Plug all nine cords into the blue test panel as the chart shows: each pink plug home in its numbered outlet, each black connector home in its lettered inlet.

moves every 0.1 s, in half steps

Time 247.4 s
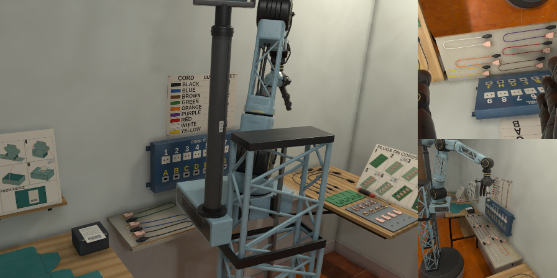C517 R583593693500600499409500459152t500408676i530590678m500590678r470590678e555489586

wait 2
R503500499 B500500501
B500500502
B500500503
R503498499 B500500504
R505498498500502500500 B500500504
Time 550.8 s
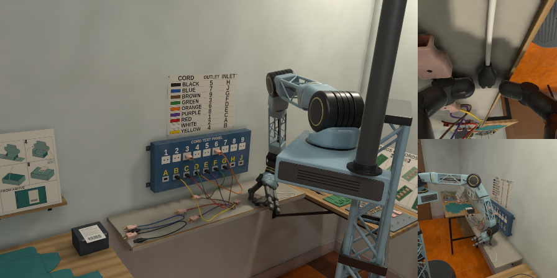C517 R574722688464584460561488421030t500472657i530620661m500525660r470620662e584559667

Ri500505496r500505496
R502502501i500503497r500504496
R510502508498494499500r500504496
R519502515497488501500t500500501i500504496m500501501r500502498
R524504518497486501500t500502500m500497499r500499500
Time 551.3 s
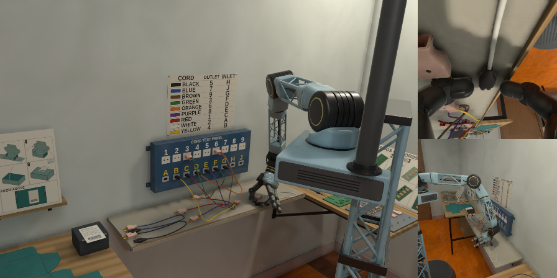C517 R576721690466584457565488425032t500471658i530618663m500526660r470625657e584561667

R525504516499488502500t500505498i500503497m500493497r500494505
R515502510t500507498i500498502m500490496r500493506
R505502503498498499500t500500501i500508493m500501501r500502498
Ri500509492
Ri500505495
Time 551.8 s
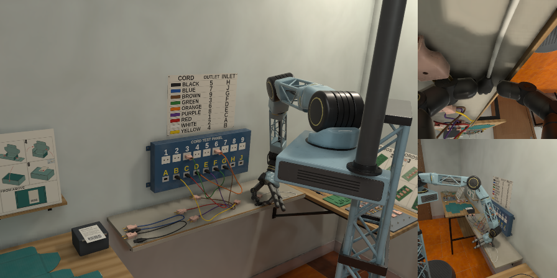C517 R579722692467583455569488428025t500475657i530624658m500523660r470623658e585564667

Rt500496502i500502498r500503498
hold
R500502500m500502500
Rt500501501m500499500
Rt500505501m500495500
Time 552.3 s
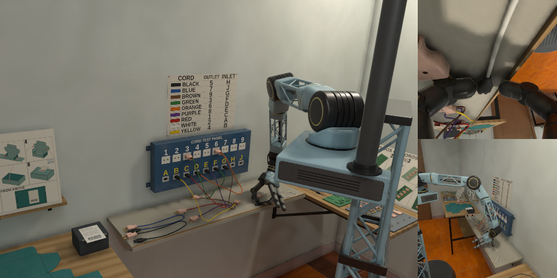C517 R579722692467583455568488428027t500474657i530625657m500524660r470625657e585564667

Rm500495500
R503504499m500495500
Rt500503500m500495500
Rt500498500m500499500
Rt500502498i500497503m500493496r500498502
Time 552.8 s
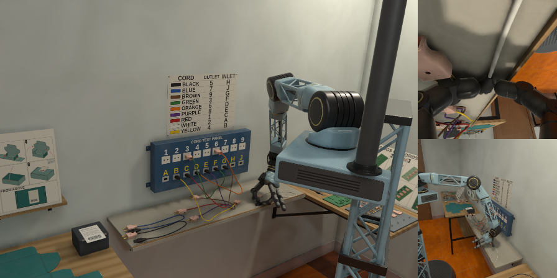C517 R579722692467583455569488428018t500478657i530625657m500519660r470625657e585564667

Rt500507495i500493506m500485491r500495505
R501502498t500512494i500493506m500479488r500491507
Ri500493506m500482490r500491507
Rt500514493i500492506m500480489r500492506
Ri500492506r500492506
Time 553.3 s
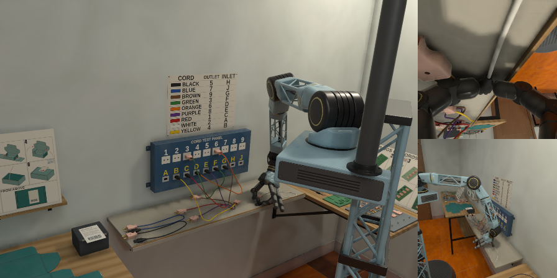C517 R579722692467583455568488428015t500478657i530615665m500517659r470614666e585564667

Ri500492506r500492505
Ri500492505m500479489r500492505
R501498498r500492505
R501482498i500498501r500492505
R499462497t500513493i500496502m500482490r500492504
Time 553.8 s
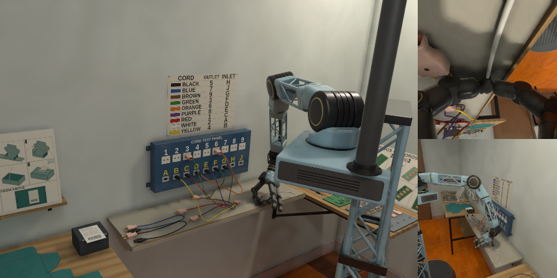C517 R579719692467583455568488428014t500479658i530606671m500517660r470602673e584562667

R500452500t500509495i500494503m500487493
R500458500t500506497m500491496r500496502e501460498
R500476500i500495503r500496502
R500492500i500495502
Ri500497501r500498501
